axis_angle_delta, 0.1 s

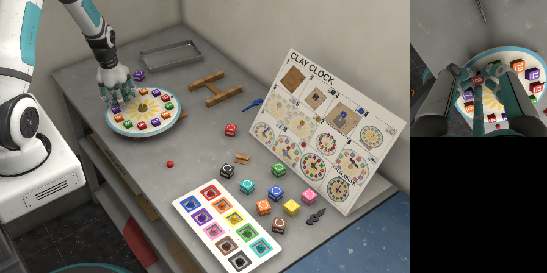R 447 331 843, 11 3 -99, 32 -95 1, 28, tips 0 -22 146, 21 -7 146, 13 18 146, -13 17 146, -23 -8 147. Base. Camera -1 -877 1838, 39 61 -69, 82 -57 -3

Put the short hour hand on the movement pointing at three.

position: 0.1 -0.1 0.5; gripper: 3.0; thumb: 0.0 -0.2 0.0; index: 0.1 0.0 0.0; middle: 0.1 0.1 0.0; ring: 0.0 0.1 0.0; little: 0.0 0.0 0.0
base: 0.0 0.0 0.0
